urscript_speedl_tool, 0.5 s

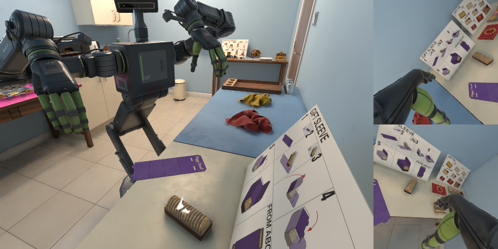R -271 187 413, 0 100 0, 66 0 -75, 94, tips 15 -8 124, 21 100 125, 4 101 125, -12 101 122, -28 101 104. L 62 128 672, 0 100 0, -71 0 70, 96, tips 15 12 123, 21 -106 124, 4 -106 125, -13 -107 122, -28 -104 102. Base. Camera 1232, -1 45 89, 100 2 0

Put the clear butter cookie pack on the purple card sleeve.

speedl(in_tool([-0.014, 0.174, 0.093, 0.01, -0.02, 0.72]), a=5) # right
rq_move(75) # right
set_thumb([0.000, 0.041, 0.005]) # right
set_index([0.000, -0.017, 0.003]) # right
set_middle([0.000, -0.010, 0.000]) # right
set_ring([0.000, -0.003, 0.000]) # right
set_little([0.000, -0.005, 0.003]) # right
speedl(in_tool([0.000, -0.001, 0.000, 0.00, 0.00, 0.00]), a=5) # left
rq_move(0) # left
set_thumb([0.000, 0.000, 0.000]) # left
set_index([0.000, 0.000, 0.000]) # left
set_middle([0.000, 0.000, 0.000]) # left
set_ring([0.000, 0.000, 0.000]) # left
set_little([0.000, 0.000, 0.000]) # left
set_base([0.000, 0.000, 0.000])
